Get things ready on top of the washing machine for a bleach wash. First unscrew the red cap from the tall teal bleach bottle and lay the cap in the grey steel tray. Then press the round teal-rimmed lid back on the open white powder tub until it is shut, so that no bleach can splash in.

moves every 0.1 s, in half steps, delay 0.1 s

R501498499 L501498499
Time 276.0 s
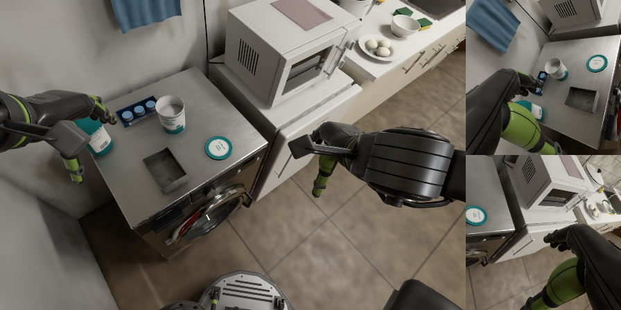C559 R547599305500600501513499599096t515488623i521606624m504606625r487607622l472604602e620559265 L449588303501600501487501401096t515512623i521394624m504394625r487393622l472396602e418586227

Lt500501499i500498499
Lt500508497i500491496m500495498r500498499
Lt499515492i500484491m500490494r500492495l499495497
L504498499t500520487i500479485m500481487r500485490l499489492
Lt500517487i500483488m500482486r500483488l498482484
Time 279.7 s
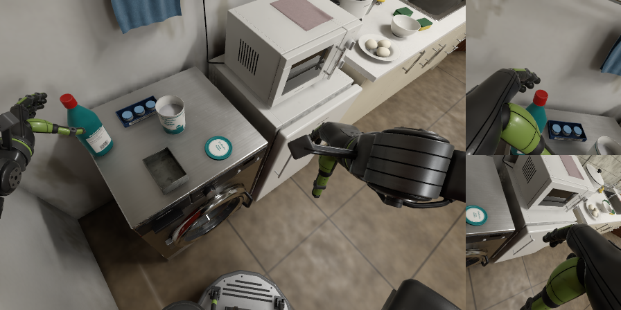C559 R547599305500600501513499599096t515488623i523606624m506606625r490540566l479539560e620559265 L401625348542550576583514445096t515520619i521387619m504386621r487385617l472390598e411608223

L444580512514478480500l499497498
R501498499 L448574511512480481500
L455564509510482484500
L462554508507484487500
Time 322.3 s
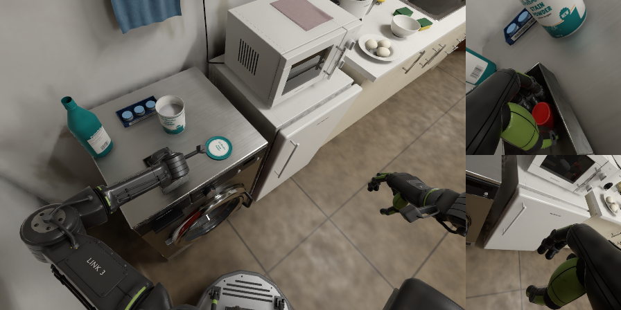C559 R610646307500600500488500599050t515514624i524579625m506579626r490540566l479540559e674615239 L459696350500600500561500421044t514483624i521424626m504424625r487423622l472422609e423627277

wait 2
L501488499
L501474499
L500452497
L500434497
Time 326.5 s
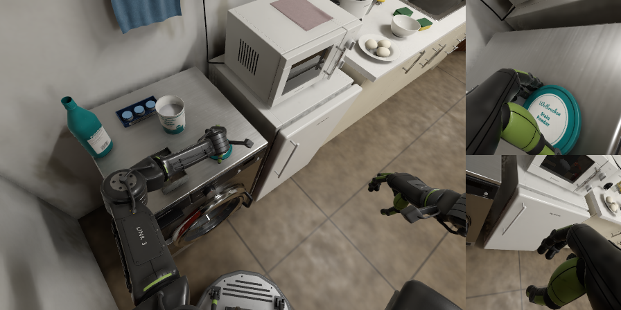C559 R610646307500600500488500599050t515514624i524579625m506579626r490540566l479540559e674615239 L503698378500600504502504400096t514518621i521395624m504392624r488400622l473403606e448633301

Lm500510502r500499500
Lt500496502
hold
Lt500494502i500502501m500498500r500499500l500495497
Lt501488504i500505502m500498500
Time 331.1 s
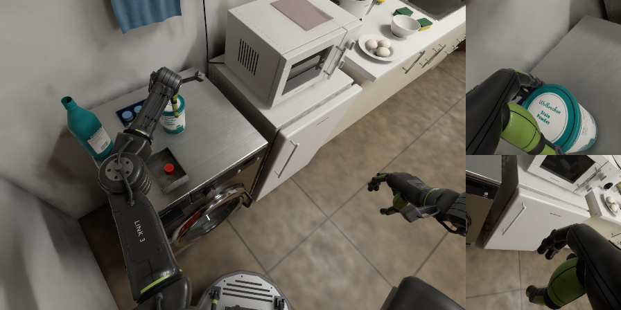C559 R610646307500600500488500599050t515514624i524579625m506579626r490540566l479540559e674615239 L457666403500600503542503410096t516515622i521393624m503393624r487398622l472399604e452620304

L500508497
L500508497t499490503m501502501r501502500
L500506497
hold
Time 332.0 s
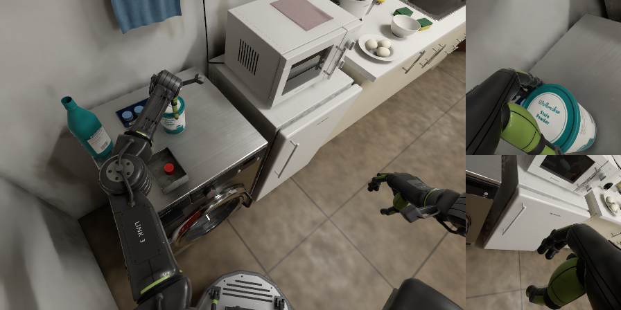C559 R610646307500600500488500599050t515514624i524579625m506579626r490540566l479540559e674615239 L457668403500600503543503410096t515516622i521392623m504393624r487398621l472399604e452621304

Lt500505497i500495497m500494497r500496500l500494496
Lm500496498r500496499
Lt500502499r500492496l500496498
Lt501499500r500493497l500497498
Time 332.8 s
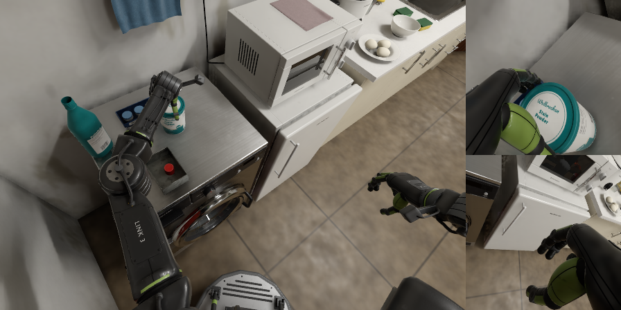C559 R610646307500600500488500599050t515514624i524579625m506579626r490540566l479540559e674615239 L456669403500600503542503410096t515519619i521387620m504387622r487387618l472390598e452621303

L500496497
L500490497
L500484497
L500478497
L500474497e504484501
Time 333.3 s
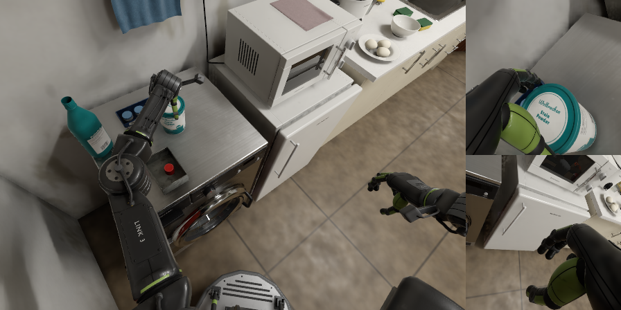C559 R610646307500600500488500599050t515514624i524579625m506579626r490540566l479540559e674615239 L456667403500600503542503410096t515519619i521387620m504387622r487387618l472390598e452620303

L501476499
L501480499
hold
hold
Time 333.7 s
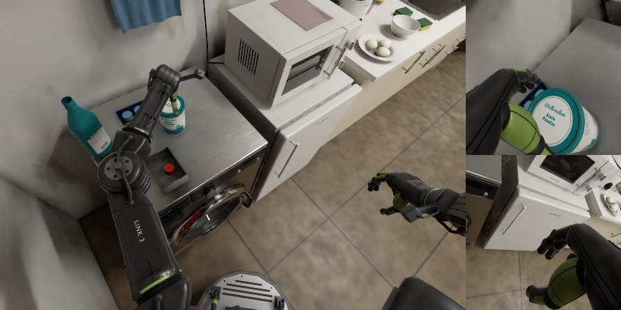C559 R610646307500600500488500599050t515514624i524579625m506579626r490540566l479540559e674615239 L457663403500600503542503409096t515519619i521387620m504387622r487387618l472390598e452618304

Lt500497502i500505503m500506503r500507503l500509506
Lt500490505i500511505m500512503r500513503l500513508
R500498497 Lt500490505i500512505m500512503r500512503
Lt500490503i500511502m500510501r500511501l501509504
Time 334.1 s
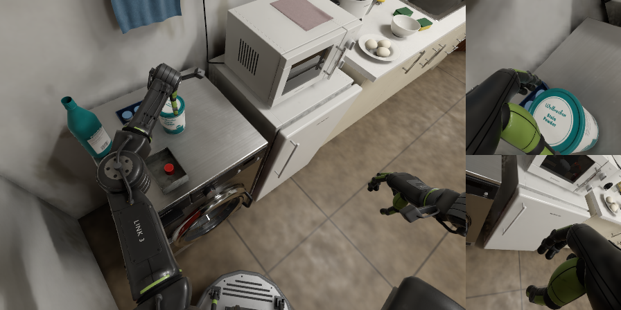C559 R610646307500600500488500599050t515514624i524579625m506579626r490540566l479540559e674615239 L456663403500600503542503410096t515513622i521395624m504396624r487396621l472400604e452618304

Lt500491502i500510501m500513501r500513500l501510504
Lt500492500i500512500m500512500r500512500l500509503
Lt500489500i500511500m500511500r500505500
Lt500490500i500504500m500505500r500504500
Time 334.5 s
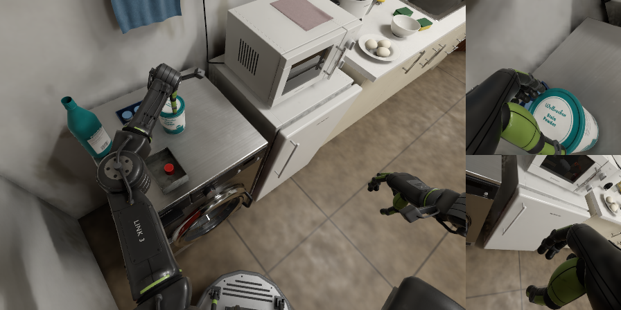C559 R610646307500600500488500599050t515514624i524579625m506579626r490540566l479540559e674615239 L456663403500600503542503410076t515501625i521409626m504410625r487411622l472411609e452618304

Lt500501500m500501500r500503500
Lt500492500i500506500m500504500
Lt500497500i500503500m500501500
Lt500497500
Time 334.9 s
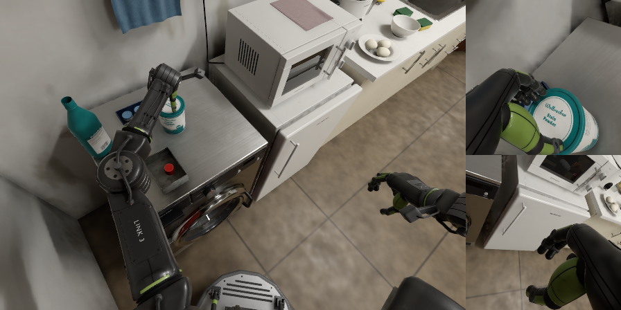C559 R610646307500600500488500599050t515514624i524579625m506579626r490540566l479540559e674615239 L456663403500600503542503410063t515494625i521415626m504415625r487414622l472412609e452618304

Lt500497500i500502500m500501500
L500502497t500500499i500499500m500499500
L500506497
L500510497t500501500m500499500
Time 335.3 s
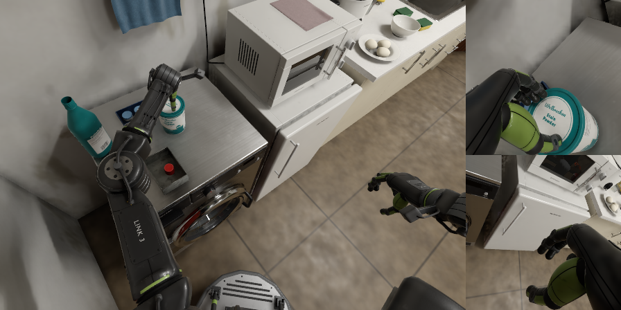C559 R610646307500600500488500599050t515514624i524579625m506579626r490540566l479540559e674615239 L456664403500600503542503410061t515491624i521415626m504415625r487414622l472412609e452619304

L500512497
L500514497
L500520497
L500526497
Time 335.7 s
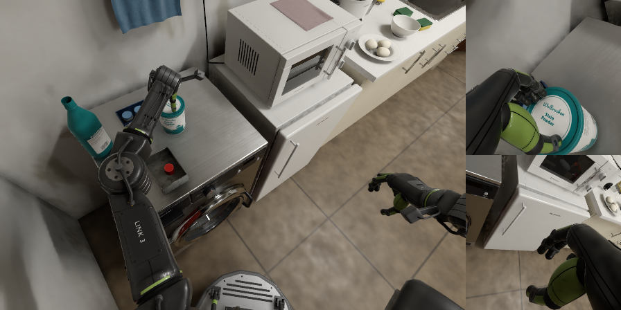C559 R610646307500600500488500599050t515514624i524579625m506579626r490540566l479540559e674615239 L457664403500600503543503410061t515491624i521415626m504414625r487414622l472412609e452619304

L499530499
hold
L497530497t501502500
hold
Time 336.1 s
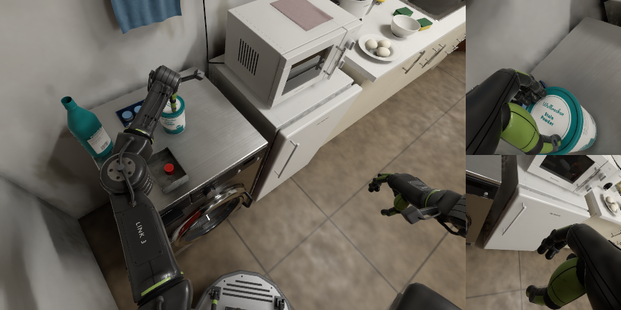C559 R610646307500600500488500599050t515514624i524579625m506579626r490540566l479540559e674615239 L457664403501600503543502410061t515490624i521415626m504414625r487414622l472412609e453619304

hold
L497532497m500502501
L499536499
L499540499t501503501
L497542497
L497544497
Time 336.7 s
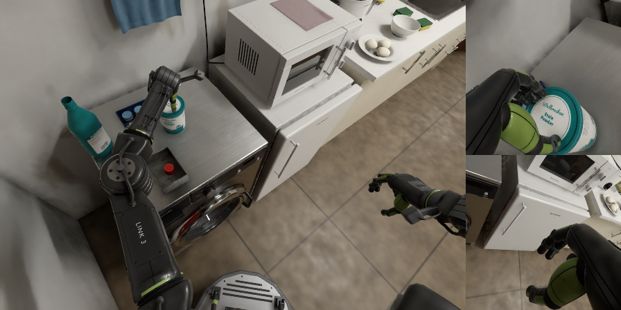C559 R610646306500600500488500599050t515514624i524579625m506579626r490540566l479540559e674615239 L457664403501600504543503410061t514491624i521415626m504414625r487414622l472412609e453620304

hold
Lt502504501m501502500
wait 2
L499536499t502504501
L499528499m500502501
L499516499
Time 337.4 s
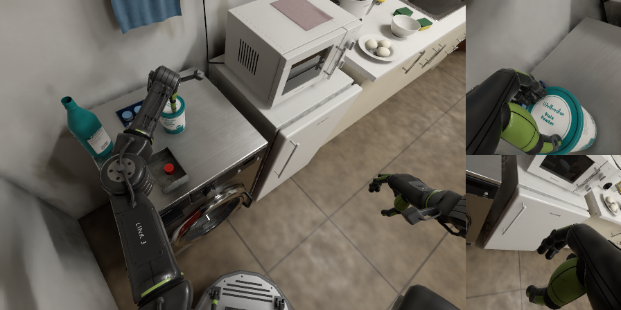C559 R610646307500600500488500599050t515514624i524579625m506579626r490540566l479540559e674615239 L457664403501600503543502410061t515491625i521414626m504414625r487414622l472412609e453619304

L499502499t501504500
L499494499t500497500i500503500m500501500
L500488497t500494500
L500486494t500502500i500495500m500493500r500493500l500493498
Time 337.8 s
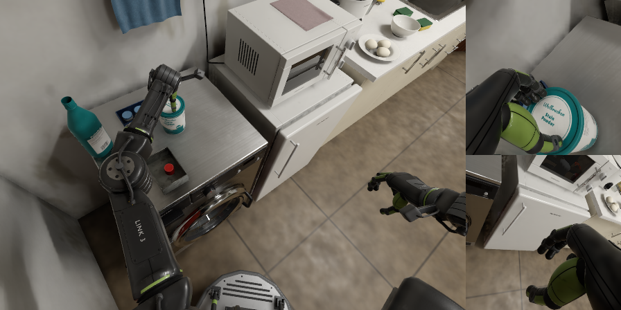C559 R610646308500600500488500599050t515514624i524579625m506579626r490540566l479540559e674615239 L456664403500600502543502410058t515489625i521417626m504416625r487414622l472412609e452619304

Lt500521497i500479497m500481498r500481498l500486494
L500496497t500530494i500470493m500475496r500475496l500477487
Li500476493m500481496r500479495
Lt500515495m500486496r500487496
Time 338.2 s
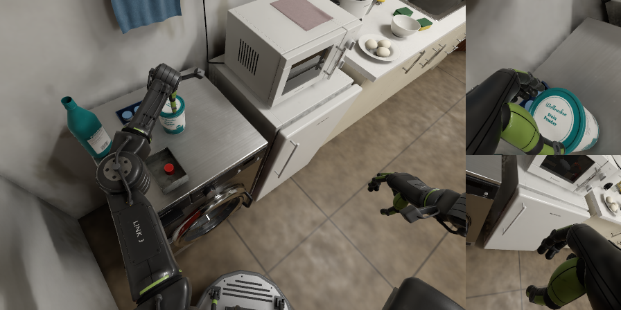C559 R610646307500600500488500599050t515514624i524579625m506579626r490540566l479540559e674615239 L456663403500600503542503410096t515512622i521392621m504394623r487392619l473396602e452619304

Lt500507497
Lr500498499
hold
L500504497
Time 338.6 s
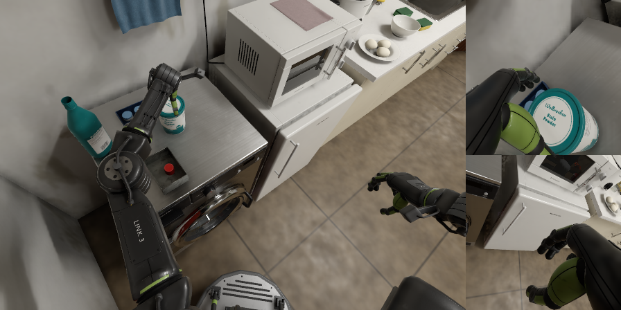C559 R610646307500600500488500599050t515514624i524579625m506579626r490540566l479540559e674615239 L456663403500600503542503410096t515522618i521385618m504385620r487384616l473390599e452619304

L500512497
L500520497
L500522497
L500520497
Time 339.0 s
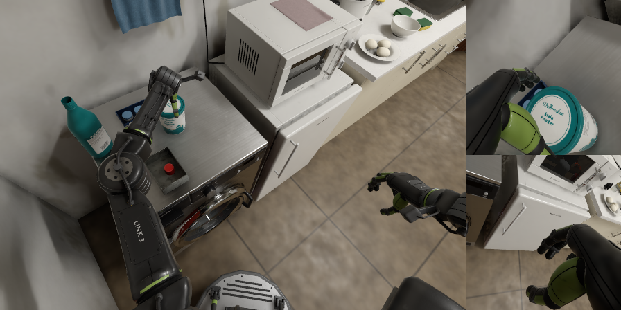C559 R610646307500600500488500599050t515514624i524579625m506579626r490540566l479540559e674615239 L456666403500600503542503410096t515522618i521385618m504385620r487384616l473390599e452620304

L500514497
L500506497
hold
hold
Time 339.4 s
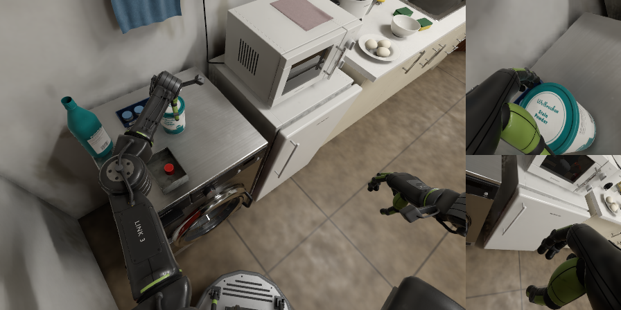C559 R610646307500600500488500599050t515514624i524579625m506579626r490540566l479540559e674615239 L456669403500600503542503410096t515522618i521385618m504385620r487384616l473390599e452622303

Lt500490505i500511506m500512505r500512506l499508506
Lt500488506
Lt500488506i500512506m500511504r500512504
Lt500499500i500501500m500499500r500507501l500501501
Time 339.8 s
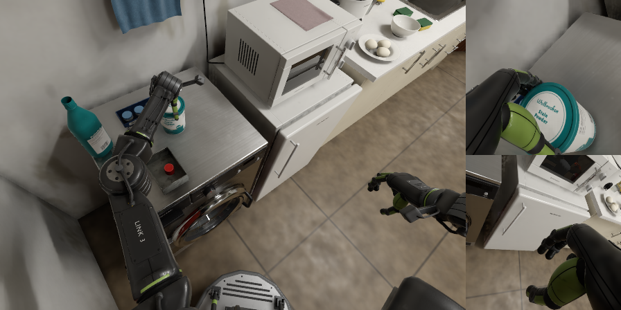C559 R610646307500600500488500599050t515514624i524579625m506579626r490540566l479540559e674615239 L456669403500600503542503409096t515517621i521392623m504394624r487395622l472400605e452621303

Lt500494501i499503500m500498499r500501500l500498499
Lt500488503i499507502m500500499
Lt500484503i499508502m500502500
Lt500486503r500501500
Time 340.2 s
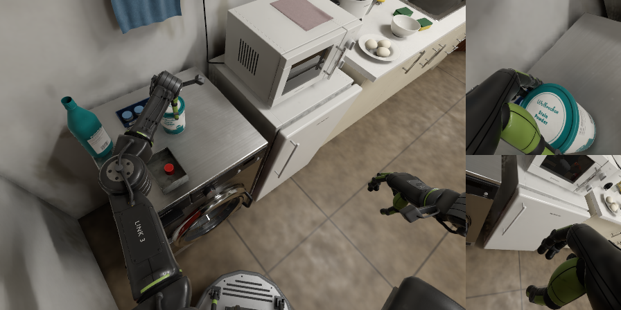C559 R610646307500600500488500599050t515514624i524579625m506579626r490540566l479540559e674615239 L457669403500600503542503409096t515514622i521391623m504393624r487396622l472398604e452621303

Li500508502m500502501
Lm500503501
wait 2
L497498497
L497494497
L500490497
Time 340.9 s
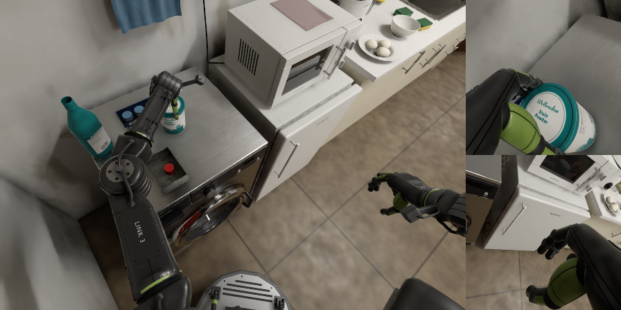C559 R610646307500600500488500599050t515514624i524579625m506579626r490540566l479540559e674615239 L456668403499600503542503409096t516513622i522391623m504393624r487397621l472398604e452621303

L500488497
Lt499489502i499509502
hold
hold
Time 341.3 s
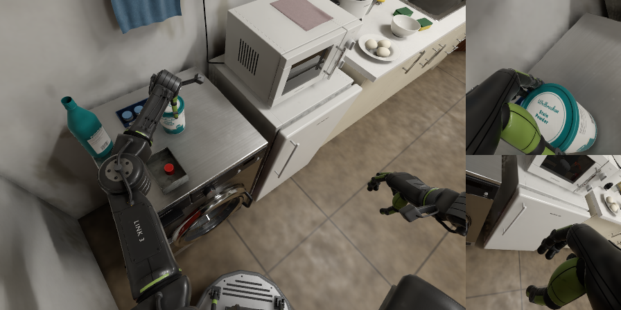C559 R610646307500600500488500599050t515514624i524579625m506579626r490540566l479540559e674615239 L456668403500600503542503410096t516513622i522392623m504393624r487397621l472398604e451621303

hold
hold
L501496496
L501498496
L501500496
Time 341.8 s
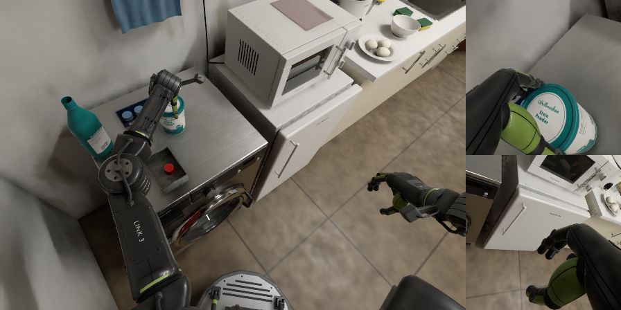C559 R610646307500600500488500599050t515514624i524579625m506579626r490540566l479540559e674615239 L456668403500600503542503410096t516513622i522393623m504393624r487397621l472398604e451621303

L501502496t499492502i499503501r501501501
L500502497t500497501i500502501m500501500r500501500
L500502497t500501499i500499499m500499499r500499500l500499500
Lt500503498i500496498m500496498r500496500l500498499
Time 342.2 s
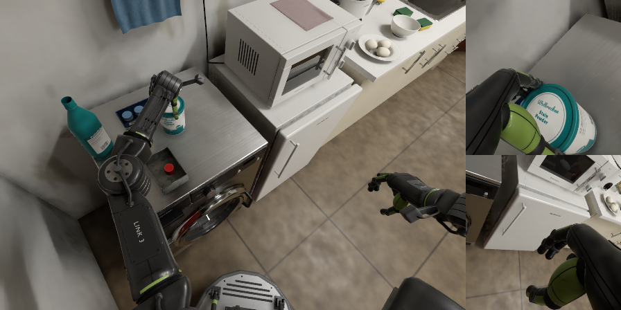C559 R610646307500600500488500599050t515514624i524579625m506579626r490540566l479540559e674615239 L456668403500600503542503410096t516515621i522392623m504393624r487397622l472398604e451621303

Lt500504498i500493497m500494497r500494499l500496498
Lt497505497i500489494m500494497r500489495l500490493
Lt497505497i500489494m500496498
Lt499503498i500494496r501494496
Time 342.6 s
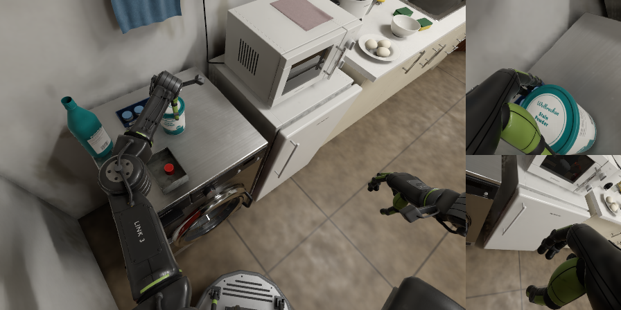C559 R610646307500600500488500599050t515514624i524579625m506579626r490540566l479540559e674615239 L456669403500600503542503410096t513521618i521385620m504386621r487386618l473392600e452621303

Lt501500500i500500499m500499500
Lt502499501i500500499l499496497
Lm500499500
Li500497497
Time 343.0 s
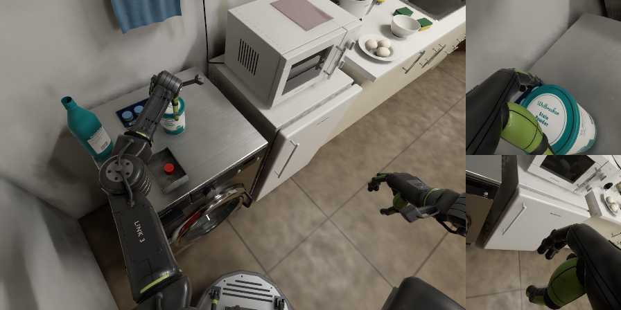C559 R610646307500600500488500599050t515514624i524579625m506579626r490540566l479540559e674615239 L456669403500600503542503410096t515521618i521388622m504385620r488384616l472389598e452621303

Li500497497
Li500497497
Li500497497
Li500496497
Li500496497
Li500496497
Li500496497
Li500496497
Li501496497
Li501496497
Li501496497
Li500496497
Li500496497
Li500496497
Li500496497
Li500496497
Li500497497
Li500497497
Li500496497
Li500496497
Li501496497
Li501496497
Li501496497
Li500496497
Li500496497
Li500496497
Li500496497
Li500496497
Li500496497
Li500496497
Li500496497
Li500497497
Li501497497
Li501496497
Li501496497
Li500496497
Li500496497
Li500496497
Li500496497
Li500496497
L500496497i500496497
L500486497i500496497
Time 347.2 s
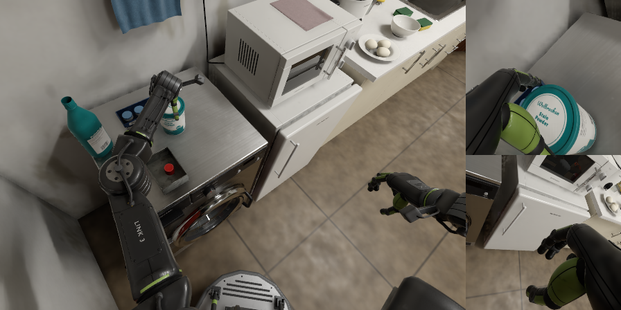C559 R610646307500600500488500599050t515514624i524579625m506579626r490540566l479540559e674615239 L456669403500600503542503410096t515521618i521388622m504385620r488384616l472388597e452621303

Re499498501 L500474497i500496497e504482501
L501460499i500496497
L501450499i501496497
L501440499i501497497
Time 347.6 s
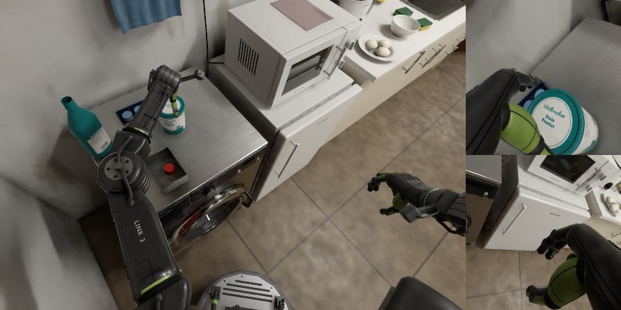C559 R610646307500600500488500599050t515514624i524579625m506579626r490540566l479540559e674615239 L457661403500600503542503409096t515521618i521388622m504385620r488384616l472388597e452617304

L501432496i500497497
L510422493i500496497
L522420485i500496497
L549430472i500496497
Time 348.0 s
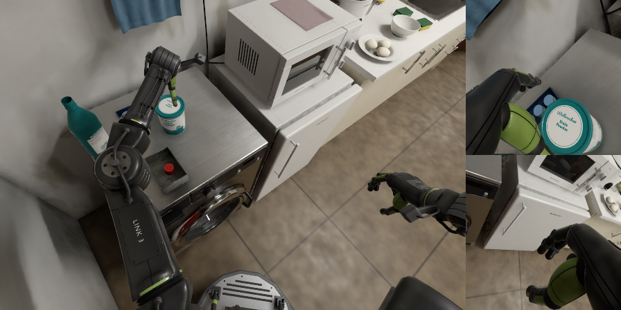C559 R610646307500600500488500599050t515514624i524579625m506579626r490540566l479540559e674615239 L459646402500600503543503410096t515521618i521388622m504385620r488384616l472388597e453611303

L573444459i500496497e490468487
L585454452i500496497
L587458450i501496497
L580466455i501496497
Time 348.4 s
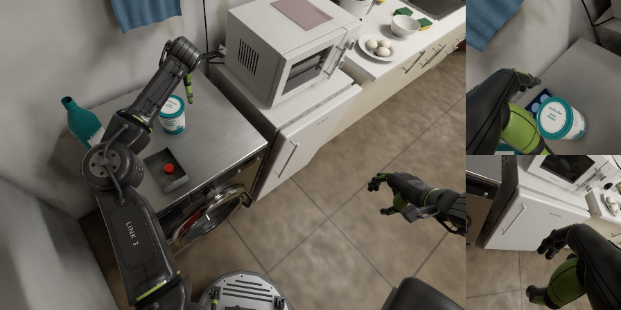C559 R610646307500600500488500599050t515514624i524579625m506579626r490540566l479540559e674615238 L476636392499600503543503410096t515521618i521388622m504385620r488384616l472388597e451605301

L569470461i501496497
L546480472i500496497
L528486483i500496497
L513494490i500497497
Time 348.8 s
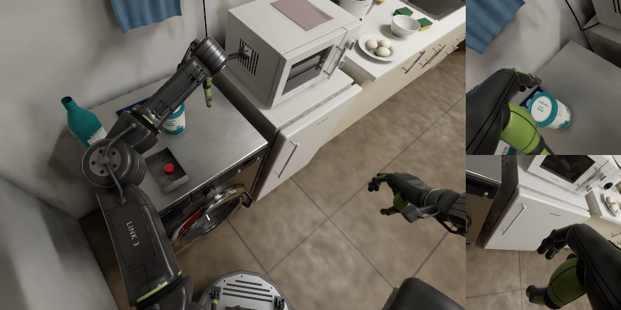C559 R610646307500600500488500599050t515514624i524579625m506579626r490540566l479540559e674615238 L487631386499600503543503410096t515521618i521388622m504385620r488384616l472388597e453602302

Li500497497
Li500496497
L499498499i500496497
Li500496497
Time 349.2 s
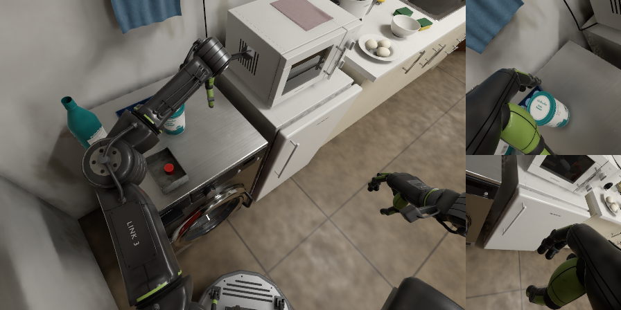C559 R610646307500600500488500599050t515514624i524579625m506579626r490540566l479540559e674615238 L487631386499600503543503410096t515521618i521388622m504385620r488384616l472388597e453602302

Li500496497
Li500496497
Li501496497
Li501496497
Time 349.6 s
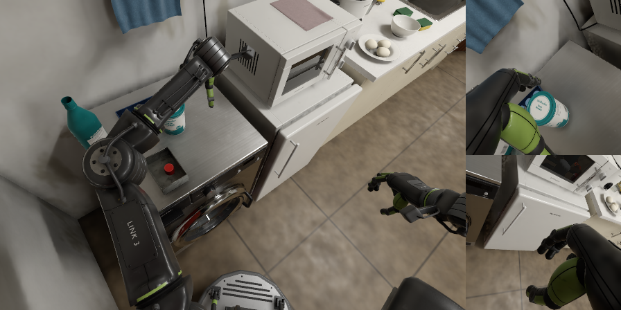C559 R610646307500600500488500599050t515514624i524579625m506579626r490540566l479540559e674615238 L487631386499600503542503410096t515521618i521388622m504385620r488384616l472388597e453602302

Li500496497
Li500496497
Li500496497
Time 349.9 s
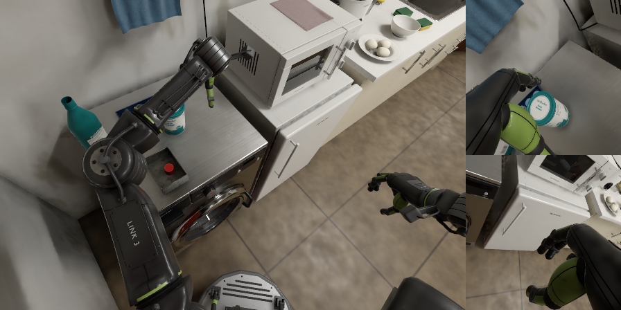C559 R610646307500600500488500599050t515514624i524579625m506579626r490540566l479540559e674615238 L487631386499600503542503410096t515521618i521388622m504385620r488384616l472388597e453602302

Li500496497
Li500496497
Li500496497
Li501497497
Li501497497
Li500496497
Li500496497
Li500496497
Li500496497
Li500496497
Li500496497
Li501496497
Li501496497
Li501496497
Li500496497
Li500496497
Li500497497
Li500497497
Li500496497
Li500496497
Li500496497
Li500496497
Li500496497
Li501496497
Li501496497
Li501496497
Li500496497
Li500496497
Li500496497
Li500496497
Li500497497
Li500497497
Li500496497
Li500496497
Li500496497
Li501496497
Li501496497
Li500496497
Li500496497
Li500496497
Li500496497
Li500496497
Li500496497
Li501496497
Li501497497
Li500497497
Li500496497
Li500496497
Li500496497
Li500496497
Li500496497
Li501496497
Li501496497
Li501496497
Li500496497
Li500496497
Li500496497
Li500496497
Li500497497
Li500497497
Li500496497
Li500496497
Li500496497
Li501496497
Li501496497
Li500496497
Li500496497
Li500496497
Li500496497
Li500496497
Li500496497
Li501496497
Li501497497
Li501497497
Li500497497
Li500496497
Li500496497
Li500496497
Li500496497
Li500496497
Li500496497
Li500496497
Li500496497
Li501496497
Li501496497
Li500496497
Li500496497
Li500496497
Li500496497
Li500496497
Li500496497
Li501496497
Li501496497
Li501496497
Li500496497
Li500497497
Li500497497
Li500497497
Li500496497
Li500496497
Li500496497
Li500496497
Li500496497
Li501496497
Li501496497
Li500496497
Li500496497
Li500496497
Li500496497
Li500496497
Li500496497
Li501496497
Li501496497
Li501496497
Li500496497
Li500496497
Li500496497
Li500496497
Li500497497
Li500497497
Li500496497
Li500496497
Li500496497
Li501496497
Li501496497
Li500496497
Li500496497
Li500496497
Li500496497
Li500496497
Li500496497
Li501496497
Li501496497
Li501497497
Li500497497
Li500497497
Li500496497
Li500496497
Li500496497
Li500496497
Li500496497
Li500496497
done
